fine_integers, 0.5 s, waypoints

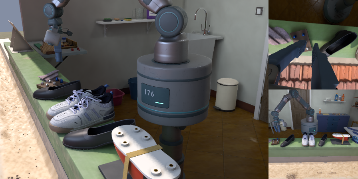R 220 -570 166, 0 2 -100, 58 82 1, 23. Base. Camera 1060 598 470, -74 -59 -33, -62 79 -1
21990,-56954,16555,-9466,-29874,-225,2253,0,0,0

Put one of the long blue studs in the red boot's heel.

19159,-60663,8258,-10382,-29594,-157,2253,27,5,1
